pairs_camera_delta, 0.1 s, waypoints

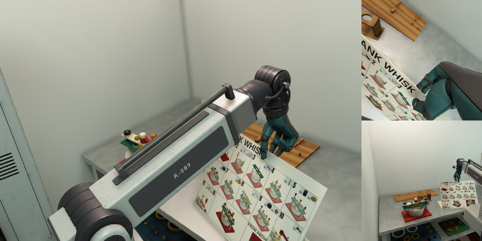R 247 97 1013, -29 94 19, 77 11 62, 18, tips 16 29 122, 23 63 123, 6 63 123, -8 29 68, -18 31 60. Base. Camera 1701, -11 -88 -47

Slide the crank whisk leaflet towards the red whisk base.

position x=+0 y=+0 z=+0 grip=+18 thumb thumb_x=+0 thumb_y=-7 thumb_z=+0 index index_x=+1 index_y=+11 index_z=+0 middle middle_x=+0 middle_y=+11 middle_z=+0 ring ring_x=+0 ring_y=+1 ring_z=+8 little little_x=+0 little_y=+0 little_z=+6 | base forward=-1 left=+0 turn_left=+0.0
